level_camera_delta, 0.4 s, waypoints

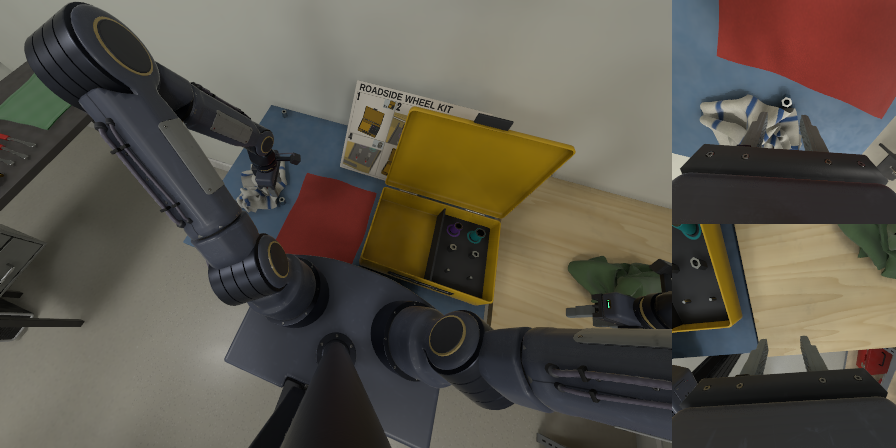R 559 574 17, 0 100 0, 94 0 -34, 46. L -199 681 424, 0 100 1, -8 0 -100, 46. Base. Head 21 67. Camera 786, 0 92 39, 100 0 0

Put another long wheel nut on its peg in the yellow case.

R500500500 L503586494500501500500 B500500500
